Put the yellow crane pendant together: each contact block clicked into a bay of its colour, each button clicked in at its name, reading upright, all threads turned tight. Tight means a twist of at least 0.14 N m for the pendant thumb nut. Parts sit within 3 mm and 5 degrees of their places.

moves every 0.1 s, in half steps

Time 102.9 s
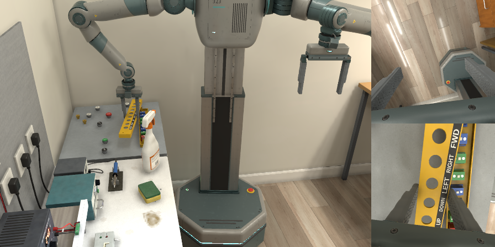C528 R426719673500600500600500501058e383580661 L620628542500600500400500504128e692580584

R504498505500464500500
R503498503500482500500
hold
R501498502500498500500
R501498502
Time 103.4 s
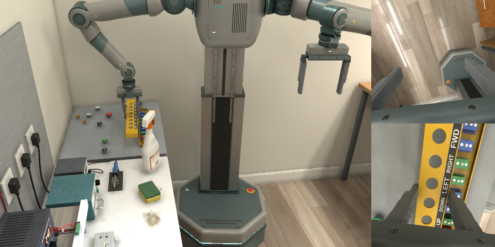C528 R427719673500600500599500513058e383580661 L620628542500600500400500504128e692580584

hold
hold
R511500503
R522502504e502516491
R540506507
R552506507
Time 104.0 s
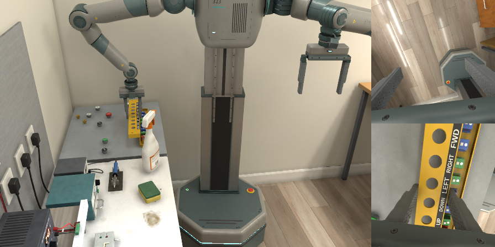C528 R431720673500600500599500513058e383583660 L620628542500600500400500504128e692580584

R562504511
R562502511
R552506507
R539514505500498500500
R524522503
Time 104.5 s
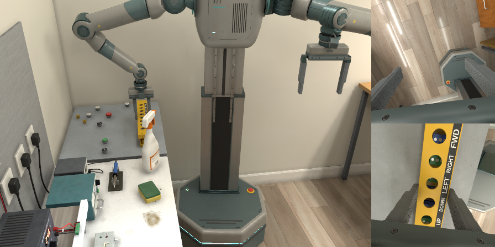C528 R442722675500600500599500513058e385592659 L620628542500600500400500504128e692580584

R511526503
R503520503
hold
R501502502
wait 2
R500500500
